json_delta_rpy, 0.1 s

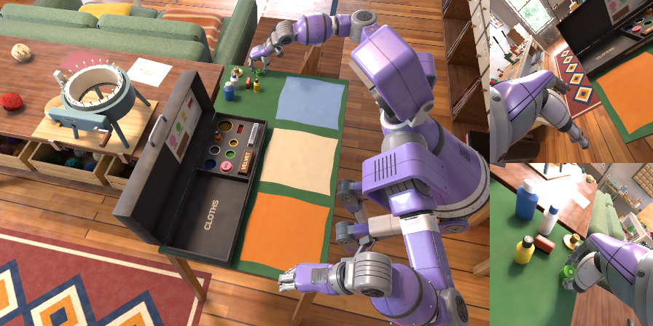R 595 -438 27, 0 0 -100, 100 -9 0, 23, tips 14 26 124, 24 64 126, 6 64 125, -10 40 61. L 325 482 208, 0 0 -100, -100 0 0, 96, tips 15 12 123, 21 -106 124, 4 -106 125, -13 -107 122. Base. Camera 401 717 1096, 13 -53 -84, -98 -18 -4

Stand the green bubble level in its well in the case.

{"right": {"grip": 0.09, "ring": {"ring_x": 0.0, "ring_y": 0.2, "ring_z": -1.8}}}
